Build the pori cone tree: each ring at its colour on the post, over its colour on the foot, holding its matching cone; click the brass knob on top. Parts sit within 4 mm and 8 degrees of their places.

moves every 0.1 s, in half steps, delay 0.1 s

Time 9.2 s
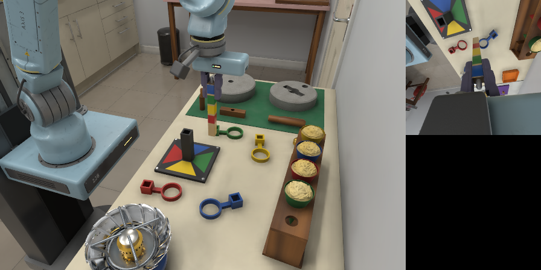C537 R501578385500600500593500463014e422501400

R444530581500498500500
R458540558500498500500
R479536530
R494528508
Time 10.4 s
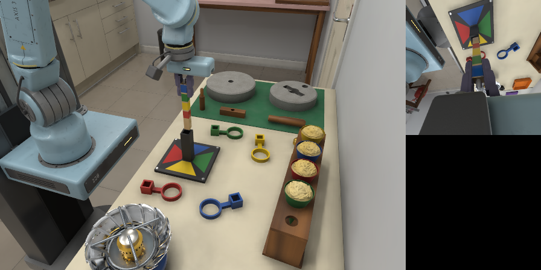C537 R485588406500600500594500466014e413497409

R498520499
R499526502
R500534500
R500534500
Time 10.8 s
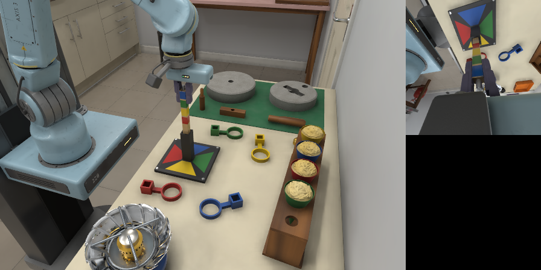C537 R484593406500600501594501466014e415498408

R500528500
R500518500
R500510500500500500510
R500504500500500500504
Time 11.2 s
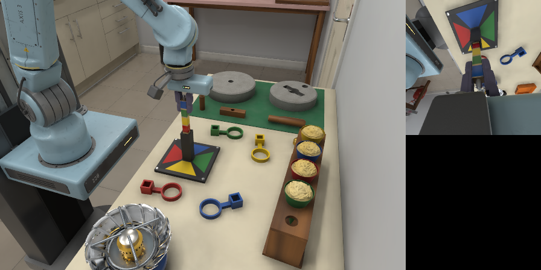C537 R484599406500600501594501466014e419499406

hold
hold
R500500500500500500506
R497500501
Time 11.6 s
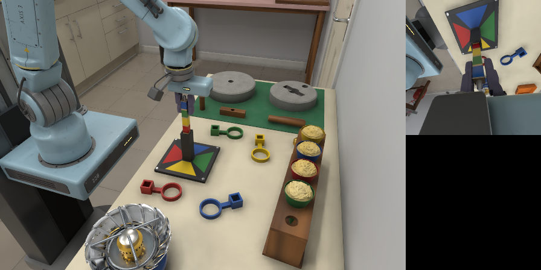C537 R484600406500600501594501466018e419499406

R495500502
hold
hold
hold
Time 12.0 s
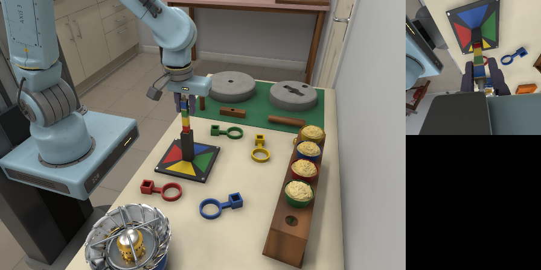C537 R484600406500600501594501466025e419499406

R500484500
R500464500500500500540
R500442500500504500540
R499430497500512500540
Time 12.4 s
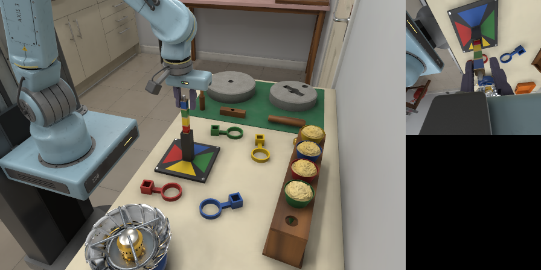C537 R484595406500600501594501466032e416498407

R497440481500540500534
R496462464500570500500
R497480445500588500500
R494488437500592500500
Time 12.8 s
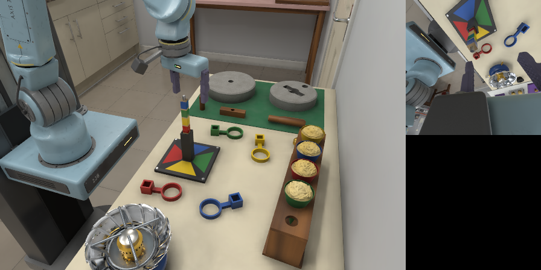C537 R483583401500600501575500434072e410497410

R493496430499592502500
R492498427499590502500
R492502425500590500500
R492506427500592500500
